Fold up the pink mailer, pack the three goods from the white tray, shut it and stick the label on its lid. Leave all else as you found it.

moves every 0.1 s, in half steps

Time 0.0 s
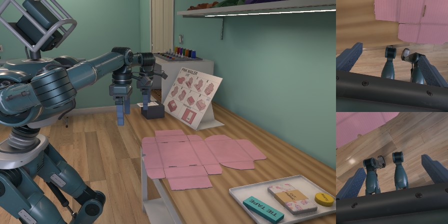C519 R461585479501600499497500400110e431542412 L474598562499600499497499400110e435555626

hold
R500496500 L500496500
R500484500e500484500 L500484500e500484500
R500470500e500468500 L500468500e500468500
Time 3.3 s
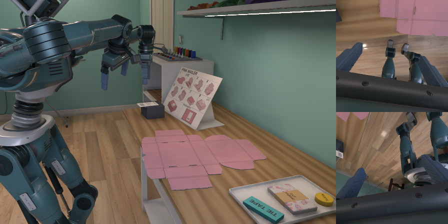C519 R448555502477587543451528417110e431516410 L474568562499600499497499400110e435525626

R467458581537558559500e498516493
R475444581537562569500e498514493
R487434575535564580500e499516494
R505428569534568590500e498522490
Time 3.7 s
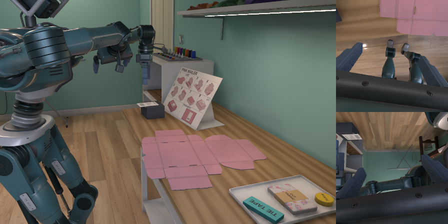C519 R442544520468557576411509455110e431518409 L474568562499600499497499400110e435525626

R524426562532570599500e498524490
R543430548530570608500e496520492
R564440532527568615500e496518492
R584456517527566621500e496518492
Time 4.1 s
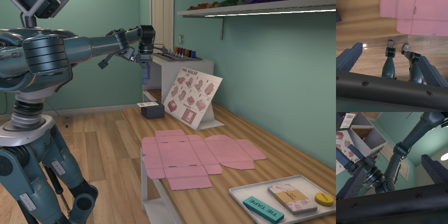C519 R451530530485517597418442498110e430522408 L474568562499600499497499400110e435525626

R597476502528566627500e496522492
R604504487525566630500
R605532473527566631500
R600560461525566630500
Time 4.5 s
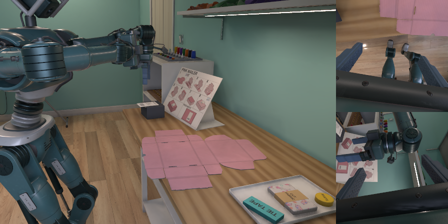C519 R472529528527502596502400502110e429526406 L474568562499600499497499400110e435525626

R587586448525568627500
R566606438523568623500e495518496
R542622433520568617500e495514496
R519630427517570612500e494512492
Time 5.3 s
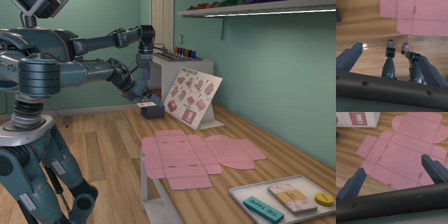C519 R483575502557564552570496429110e427534403 L474568562499600499497499400110e435525626

R427592432491560573500
R420576437488554565500
R419560441486548558500
R422548446484542551500
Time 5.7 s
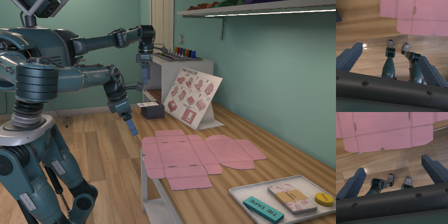C519 R465596486529592525524518405110e426536402 L474568562499600499497499400110e435525626

R430536456483536543500
R440524463485530534500
R449516471486522527500
R462510477489516520500
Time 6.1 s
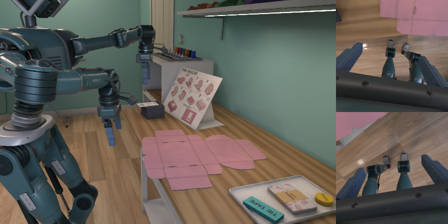C519 R452602478507599510497510401110e425537402 L474568562499600499497499400110e435525626

R474506484491512514500
R486502491
hold
R500500500
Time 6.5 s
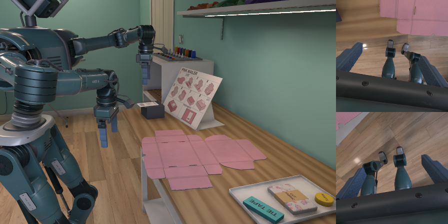C519 R448603476501600506491506401110e425537402 L474568562499600499497499400110e435525626

R500500500
hold
L496506499500500500494
L488522495
L477542494497502500487
L468562492496504499500
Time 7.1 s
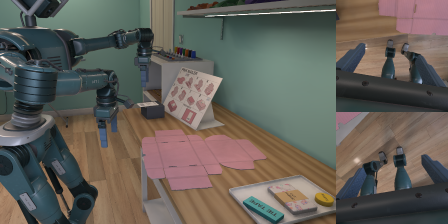C519 R448603476501600506491506401110e425537401 L471573561499600499496499400095e435527627

L459574490496504499487
L456580487497504500500
L456580487497504500488
L459576487496504499500
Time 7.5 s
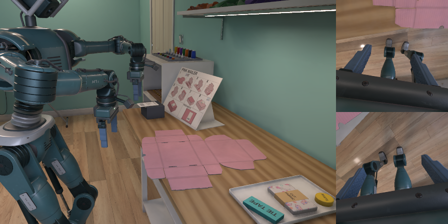C519 R448603476501600506491506401110e425537401 L462590559500600496493496400074e432535630

L462570489496504499493
L468556492
L477540494497502500500
L490520497
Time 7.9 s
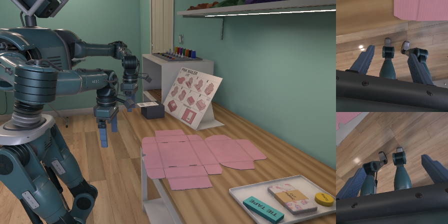C519 R448603476501600506491506401110e425537401 L455602557500600494491494401067e431541631

hold
hold
hold
B503497503
B511492510
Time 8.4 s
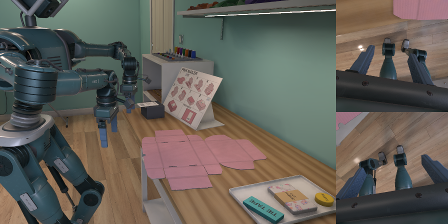C519 R448602476501600506492506401110e426537401 L455603557500600494491494401067e430541631

B520485519
R504502498500500503500 B529478528
B536472534
B541469538
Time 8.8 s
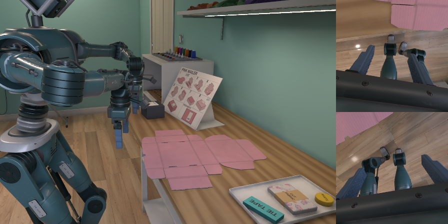C519 R462602473500600506499506400110e446537398 L463603555500600494499494400067e433541627

L501500498 B542469540
B541470539
R499500502 B538472536
B532476531
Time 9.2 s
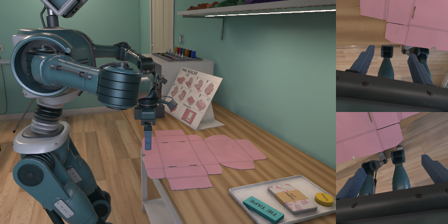C519 R485603472499600506511506401110e476537395 L476603553501600494510494401067e437541621

B524482523
B515488514
B506495506
hold
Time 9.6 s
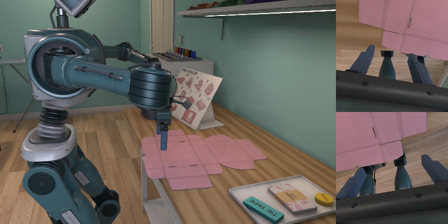C519 R494603472498600506516506401110e490537394 L482603552501600494515494401067e440541618

hold
hold
hold
hold
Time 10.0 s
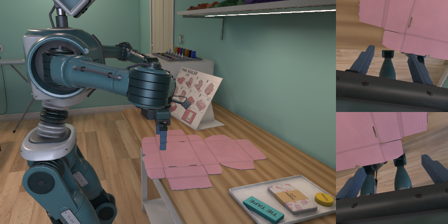C519 R493603472499600506515506401110e489537395 L481603552501600494515494401067e439541619

hold
R500520500500500500488 L500520500
R501542498500500500475 L498544499
R501554498 L498564496
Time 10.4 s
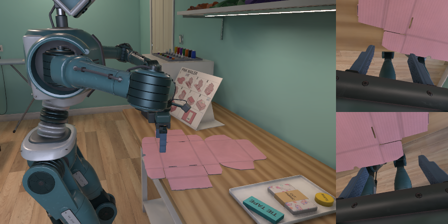C519 R494607472499600506515506401095e489539395 L481607552501600494515494401067e439543618

R501554498500500500478 L500574497
R501558498 L498580499
R501562498501500498489 L498580499
R501572498 L498574499e506528489
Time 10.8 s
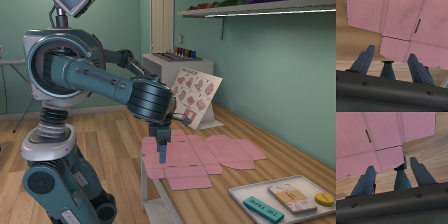C519 R494619471499600506516506401066e489545396 L481624552501600494515494401067e440551616

R501578498e503528513 L498564499
R500564500e503524513 L500546500
R500544500 L500530500
R498530499 L500520500
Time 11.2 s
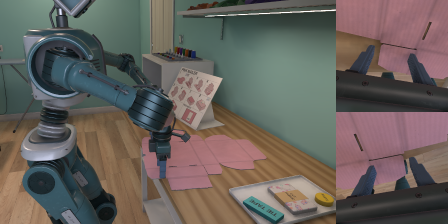C519 R494632471499600506516506401066e490551398 L481634552501600494515494401067e441555615

R498520499 L500516500
R500510500 L500510500
R500504500 L500506500
hold
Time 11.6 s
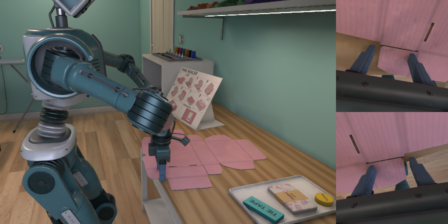C519 R494636471499600506516506401066e489552399 L481636552501600495515494401066e441556614

hold
R501502508 L502504491
R499502517 L504502483
R498502522 L503502477497500500500
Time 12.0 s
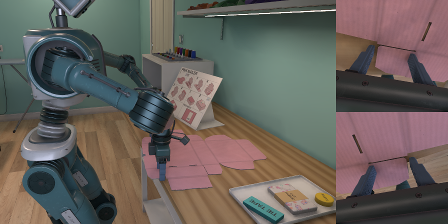C519 R494636473499600505515505401066e490553400 L481636550501600495515495401067e443556613

R498502519 L504502480
R499498514 L503500484
R498494512 L502494488
R498480512 L502480488
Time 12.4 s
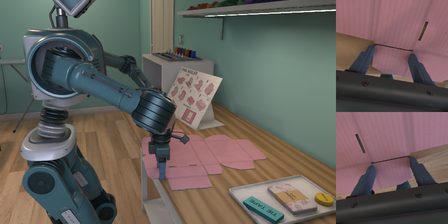C519 R494635474499600504515504401067e491553402 L481635549500600496516496401068e444557612

R499464514 L503466484
R496456520 L504458480
R496456527 L504456473
R494458536 L506456461
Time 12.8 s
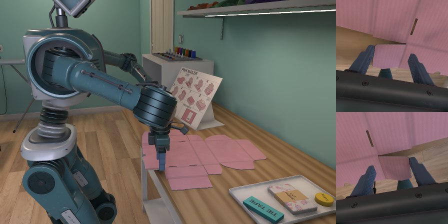C519 R494628476499600504515504401067e492550402 L482628547501600496516496401068e445554612

R494464539504498501492 L506464461493500499492
R499490504513498503500e491490480 L499490494486500499500
R505518468523498503487 L493520533477502497483
R509542451527500504500 L491544549474502497500
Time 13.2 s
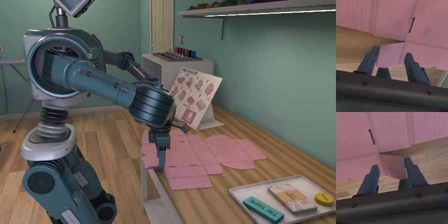C519 R494626474498599513516513402050e490548398 L481626549502599487515487402051e441552615

R506550458527500504500 L493550541474500497500
R502542476523500503500 L495540522477500497500
R500526497519500502500 L499524502480500496500
R499508514514500501500 L503508487485500496500
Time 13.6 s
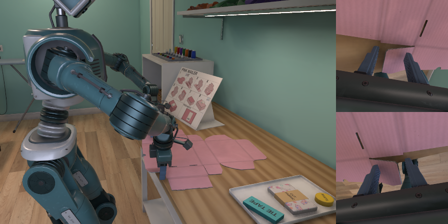C519 R494633471495596528515529405050e482551388 L481633552504596471515471405050e431555620

R497496523512500502495 L504498480490500497495e503498500
R498482522510500503500 L504482480490500500500
R499472514509500502487 L503470484490500500485
R499466514507500501500 L501466486491500498500
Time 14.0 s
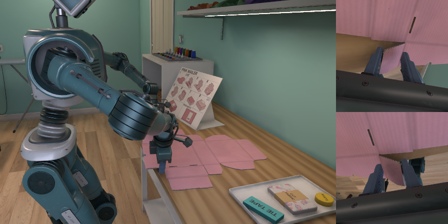C519 R494629474494593535515536408035e481551387 L481629548506593464514464408035e431554620

R498468519506500499500 L502470481
R495474532 L505474468
R492478548e529498534 L509478451
R490484562e539500547 L511484439
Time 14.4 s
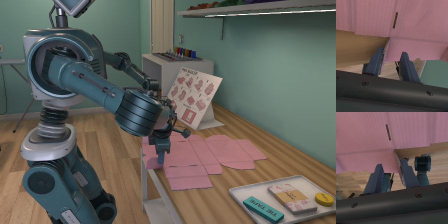C519 R492623482494593537515537408035e484550390 L483624540506593464514463408035e434553619

R491494568 L511494434497500500500
R489512566 L511512434
R490528562 L510528438
R492538550 L508538450
